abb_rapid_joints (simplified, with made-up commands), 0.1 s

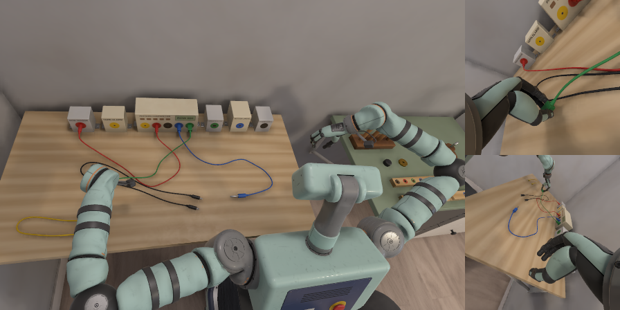R joints 144 90 -96 114 -65 71 134, 491 -160 963, 0 0 -100, 24 97 0, 26, tips 13 20 104, 18 59 105, 4 59 105. L joints 115 137 -97 114 96 -64 44, 438 586 842, -5 13 -99, -94 -35 0, 10, tips 13 -27 104, 17 -50 106, 4 -50 105. Torso joints 66. Base. Camera 10 372 1653, 53 -24 -81, -15 -97 19
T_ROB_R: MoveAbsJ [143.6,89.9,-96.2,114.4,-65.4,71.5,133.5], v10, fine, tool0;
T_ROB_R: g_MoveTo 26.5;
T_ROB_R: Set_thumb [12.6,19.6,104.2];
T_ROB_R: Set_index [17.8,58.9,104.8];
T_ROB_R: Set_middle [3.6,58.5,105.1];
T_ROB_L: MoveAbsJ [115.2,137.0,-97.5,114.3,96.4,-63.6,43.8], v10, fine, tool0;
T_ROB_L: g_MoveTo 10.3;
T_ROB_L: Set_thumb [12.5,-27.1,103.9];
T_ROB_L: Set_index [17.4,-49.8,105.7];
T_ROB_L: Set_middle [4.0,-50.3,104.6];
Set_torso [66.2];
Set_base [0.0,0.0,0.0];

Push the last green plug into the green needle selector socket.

T_ROB_R: MoveAbsJ [143.4,89.8,-96.3,114.4,-65.4,71.3,133.5], v10, fine, tool0;
T_ROB_R: g_MoveTo 26.4;
T_ROB_R: Set_thumb [12.6,19.2,104.3];
T_ROB_R: Set_index [17.6,59.3,104.9];
T_ROB_L: MoveAbsJ [119.4,138.1,-95.1,118.1,103.2,-66.0,34.3], v300, fine, tool0;
T_ROB_L: g_MoveTo 0.0;
T_ROB_L: Set_thumb [16.0,-51.7,92.9];
T_ROB_L: Set_index [16.4,-32.2,98.2];
T_ROB_L: Set_middle [4.0,-41.8,101.1];
